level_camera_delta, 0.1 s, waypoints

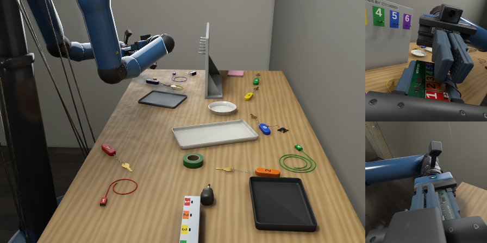R -218 433 1737, -65 23 72, 74 0 67, 7. L -175 475 1720, 70 0 -72, -72 0 -70, 37. Base. Camera 617, 0 42 91, 100 1 0

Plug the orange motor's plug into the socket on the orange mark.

R499500500500500500501 L500500500500500500489 B500500500
